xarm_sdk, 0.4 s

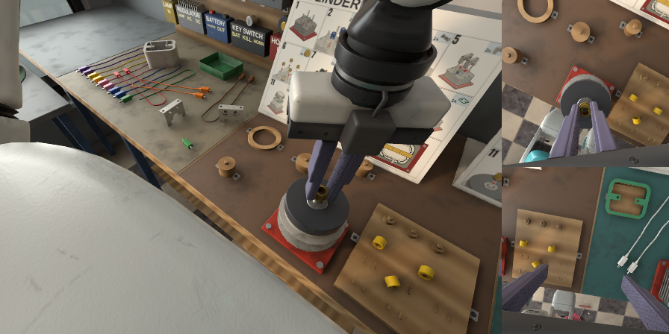R 362 -202 992, 0 0 -100, 0 -100 0, 128. L 338 79 978, 0 0 -100, 55 -83 0, 18. Base. Camera 130 47 1252, 50 39 -77, 61 -79 0
right.set_servo_cartesian([362.2, -202.3, 992.2, -180.0, 0.0, 0.0])
right.set_gripper_position(850)
left.set_servo_cartesian([337.8, 79.4, 977.9, -179.9, -0.3, 33.7])
left.set_gripper_position(120)
base.move(0.0, 0.0, 0.0)

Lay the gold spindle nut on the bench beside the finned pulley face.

right.set_servo_cartesian([362.1, -202.3, 992.2, -180.0, 0.0, 0.0])
left.set_servo_cartesian([354.8, 87.7, 991.4, -179.9, -0.3, 33.7])
left.set_gripper_position(60)
